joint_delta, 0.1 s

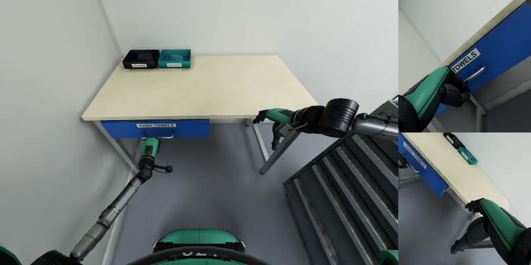R joints 107 82 -116 130 50 -44 48, 451 -232 900, 8 2 -100, 95 30 8, 96, tips 15 -12 123, 21 106 124, 4 106 125, -13 107 122, -28 105 102. L joints 7 17 -21 74 69 21 -48, 571 215 678, 71 2 -70, -70 0 -71, 0, tips 15 -37 124, 21 -47 125, 4 -42 121, -12 -47 120, -27 -53 110. Torso joints 249. Base. Head 0 44. Camera 130 1 1297, 63 0 -77, 0 -100 0

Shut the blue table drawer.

R499497500495502502499499t500500500i500500500m500500500r500500500l500500501 L530495493473496490505500t501495498i501498500m499491504r499496501 B500500500 E500500
